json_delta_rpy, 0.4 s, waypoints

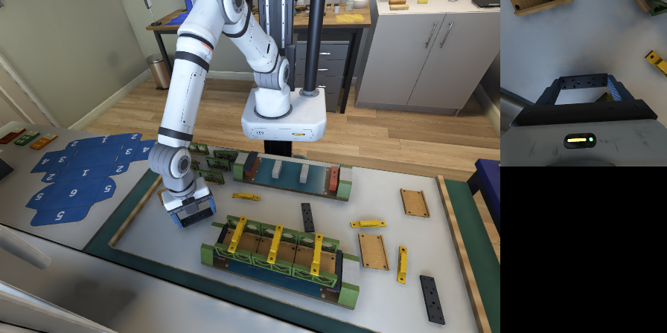R 608 -157 41, 0 -1 -100, -58 81 -1, 89. Camera 926 112 599, -67 -19 -72, -18 98 -10

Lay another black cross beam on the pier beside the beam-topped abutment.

{"arm": {"position": {"x": -48.4, "y": 50.1, "z": 41.4}, "rotation": {"roll": 0.1, "pitch": 0.5, "yaw": 12.2}, "grip": 0.74}}
